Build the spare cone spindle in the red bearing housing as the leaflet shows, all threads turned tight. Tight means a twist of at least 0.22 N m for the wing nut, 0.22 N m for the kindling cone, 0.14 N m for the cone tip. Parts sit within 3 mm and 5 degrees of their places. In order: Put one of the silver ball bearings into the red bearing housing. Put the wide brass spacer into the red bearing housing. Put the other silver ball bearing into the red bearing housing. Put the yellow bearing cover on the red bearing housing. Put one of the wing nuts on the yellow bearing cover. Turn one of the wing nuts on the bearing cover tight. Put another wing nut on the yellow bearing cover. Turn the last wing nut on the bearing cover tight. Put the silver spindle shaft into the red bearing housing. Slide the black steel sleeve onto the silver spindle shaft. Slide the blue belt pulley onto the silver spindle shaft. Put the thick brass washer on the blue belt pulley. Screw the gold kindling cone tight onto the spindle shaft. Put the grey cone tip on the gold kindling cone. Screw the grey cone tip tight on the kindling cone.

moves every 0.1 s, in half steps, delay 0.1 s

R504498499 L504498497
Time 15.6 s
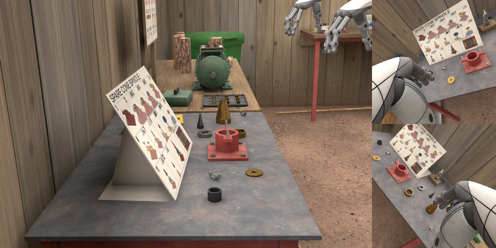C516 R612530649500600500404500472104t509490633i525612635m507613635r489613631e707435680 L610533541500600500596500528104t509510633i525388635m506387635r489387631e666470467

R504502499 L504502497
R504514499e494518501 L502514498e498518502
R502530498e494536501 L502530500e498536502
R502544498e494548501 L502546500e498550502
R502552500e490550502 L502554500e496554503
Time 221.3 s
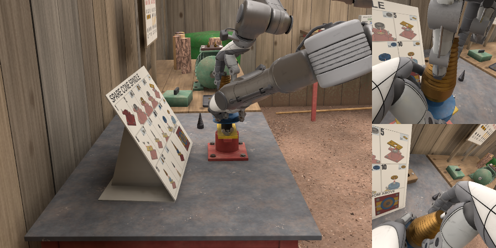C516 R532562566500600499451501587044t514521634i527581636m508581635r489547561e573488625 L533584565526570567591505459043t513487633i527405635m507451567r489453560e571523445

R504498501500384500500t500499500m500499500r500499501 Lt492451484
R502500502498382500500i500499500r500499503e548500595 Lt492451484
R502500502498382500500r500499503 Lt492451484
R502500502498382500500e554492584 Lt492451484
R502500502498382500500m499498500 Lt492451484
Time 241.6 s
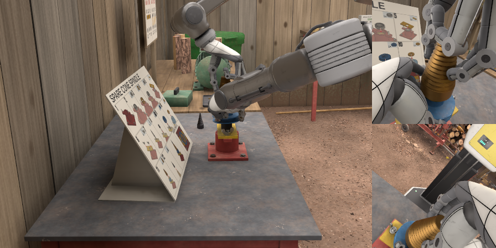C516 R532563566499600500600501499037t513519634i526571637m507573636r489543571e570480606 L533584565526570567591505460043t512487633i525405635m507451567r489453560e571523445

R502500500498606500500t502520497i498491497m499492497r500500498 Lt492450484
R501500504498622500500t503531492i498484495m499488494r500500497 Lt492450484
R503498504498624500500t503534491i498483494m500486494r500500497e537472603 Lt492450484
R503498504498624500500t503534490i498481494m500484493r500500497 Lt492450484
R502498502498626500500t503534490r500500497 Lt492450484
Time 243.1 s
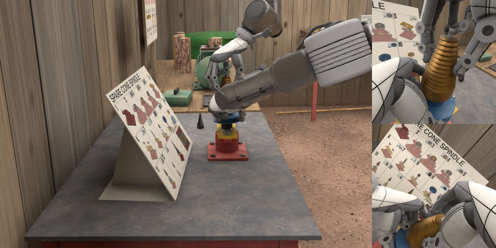C516 R530563566500600499401500513033t514522634i527571636m507573636r489547560e585452624 L533584565526570567591506459043t512488633i526405635m507451567r489453560e571523445

R510500500502624498500t503532491e461532421 Lt493450484
R510500498502624498500t503531490m499482492 Lt493450484
R508500497502624498500t503531491i496480493 Lt493450484
R508500497502620498500t503531491 Lt493450484
R507500495502580498500t503531491 Lt493450484
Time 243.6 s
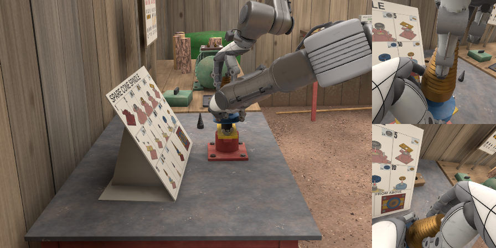C516 R531563567500600499465501594033t514523634i526572636m508573636r489547560e577459604 L533584565526570567591506459043t512488633i526405635m507451567r489453560e571523445

R507500495502534498500t503531490 Lt493450484
Rt503531490 Lt493450484
Rt503531491 Lt493450484
R502498502500500500500t503531491 Lt493450484
Rt503531491 Lt493450484
Rt503531491 Lt493450484
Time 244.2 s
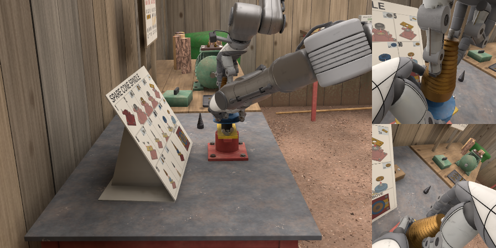C516 R531563567500600500480499598033t514523634i526572636m508573636r489547560e576460601 L533584565526570567591506459043t512488633i526405635m507451567r489453560e571523445

Rt503531490 Lt493450484
R502498502500500500500t503531490 Lt493450484
Rt503531490 Lt493450484
Rt503532491 Lt493450484
Rt503532491 Lt493450484
Rt503532491 Lt493450484
R504498499500498500500t501517497i498490498m499491497 Lt493450484
R506500497498496500500t500500499i500499500m500499500 Lt493450484
R507500495498490498500t500499500i500501500m500501500 Lt493450484
R507500495500478498500 Lt493450484
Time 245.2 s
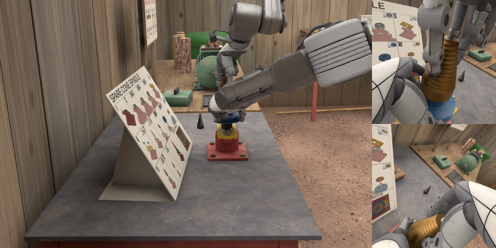C516 R531563567500600500479500598035t514522634i526572636m507573636r489547560e576460602 L533584565526570567591506459043t512488633i526405635m507451567r489453560e571523445

R504500497500452500500t500499500i499499499m500500499 Lt493450484
R502500500498418500500t500498500i499499499m500500499 Lt493450484
R502500500498394500500t499495500i499502499m500504499e518486574 Lt493450484
R504500499498384500500t500498500i499505499m500507500r500498505 Lt493450484
R504500497500382500500t500501500i499505499r500497507e525500601 Lt493450484
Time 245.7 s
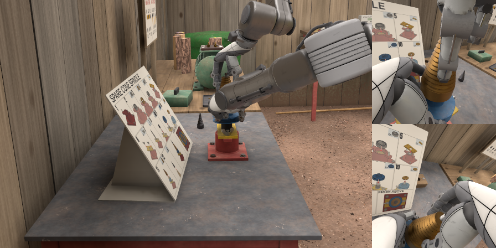C516 R531563567500600500434500575041t513519634i526577636m507576635r489547560e579457611 L533584565526570567591506460043t512487633i526405635m507451567r489453560e571523445

R504500499500382500500t501503500m499503500r500498508 Lt492450484
R502498502498382500500t501503500i499500500m499499500r500499506 Lt492450484
R503500504498382498500i500498500e535536614 Lt492450484
R503498504498382498500m500498500r500499502 Lt492450484
R502498502498380500500t500501500r500500501 Lt492450484
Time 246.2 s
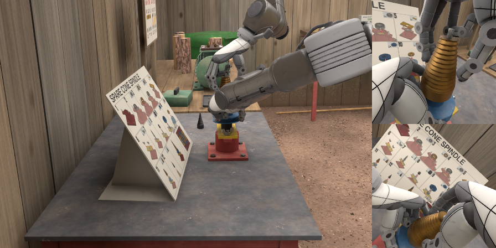C516 R532563566501600502404502472044t514521634i525581635m506581636r489544570e587461641 L533584565526570567591505460043t512487633i525405635m507451567r489453560e571523445

R502498500496382501500r500500501 Lt492450484
R500498498496382501500m500498499e491458443 Lt492450484
R498496498496382501500m500497499e473472421 Lt492450484
R500496500498382500500e461514437 Lt492450484
R502498502500382498500m500500501e454560465 Lt492450484
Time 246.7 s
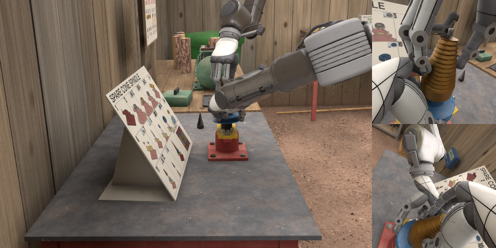C516 R532563566499600500465500406042t514522634i525580635m507579635r489544571e587455634 L533584565526570567591505460043t512487633i525405635m507451567r489453560e571523445

R503500504502382498500m500501500e450592478 Lt492450484
R503502504502382498500m500501500e447610474 Lt492450484
R500502502502384498500t500502500e448610456 Lt492450484
R500500502504384499500 Lt492450484
R500500500502384500500t500503500 Lt492450484
